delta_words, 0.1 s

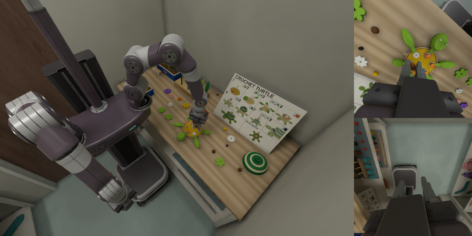R -239 754 129, 1 100 -1, -64 0 -77, 44. L 85 779 531, -2 100 -5, -88 0 47, 17. Base. Camera 876, -4 79 61, 100 4 0

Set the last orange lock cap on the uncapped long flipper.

R right 0 L left 14 down 22 near 2 cw 6 close 17 B500500500
